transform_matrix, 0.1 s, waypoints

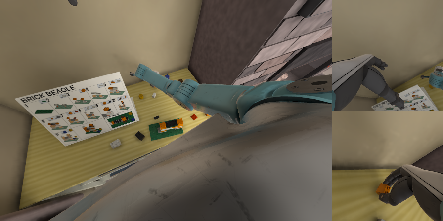R 611 -244 757, 0 1 -100, 49 -87 -1, 26, tips 15 26 124, 23 67 126, 7 67 125. L 542 -31 1264, 0 0 -100, -100 0 0, 96, tips 15 12 123, 21 -106 124, 4 -106 125. Base. Camera 118 -34 1357, 40 -25 -88, -53 -85 0
right matrix: 0.873 0.488 0.001 0.611 0.488 -0.873 0.007 -0.244 0.004 -0.006 -1.000 0.757; gripper: 0.026; thumb: 0.015 0.026 0.124; index: 0.023 0.067 0.126; middle: 0.007 0.067 0.125
left matrix: 0.000 -1.000 0.000 0.542 -1.000 0.000 -0.002 -0.031 0.002 0.000 -1.000 1.264; gripper: 0.096; thumb: 0.015 0.012 0.123; index: 0.021 -0.106 0.124; middle: 0.004 -0.106 0.125
base: 0.000 0.000 0.000

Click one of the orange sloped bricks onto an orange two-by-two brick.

right matrix: 0.872 0.490 0.000 0.611 0.490 -0.872 0.005 -0.244 0.003 -0.005 -1.000 0.759; gripper: 0.011; thumb: 0.018 0.054 0.114; index: 0.022 0.052 0.121; middle: 0.006 0.053 0.120
left matrix: 0.000 -1.000 0.000 0.542 -1.000 0.000 -0.001 -0.031 0.001 0.000 -1.000 1.264
